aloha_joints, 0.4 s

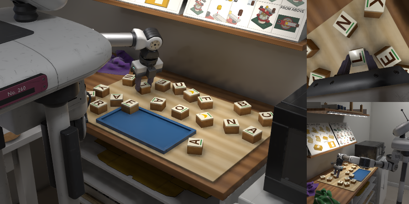R joints -61 106 96 92 92 87 -100, 796 203 884, 11 29 -95, 94 -35 0, 40. Torso joints 552. Base. Camera -408 -843 1624, 69 57 -45, 64 -77 0
[-1.056, 1.843, 1.675, 1.600, 1.612, 1.514, -1.749, 0.37, 0.552, 0.000, 0.000, 0.000]

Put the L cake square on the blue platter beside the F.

[-1.058, 1.859, 1.659, 1.594, 1.595, 1.528, -1.739, 0.34, 0.552, 0.000, 0.000, 0.000]
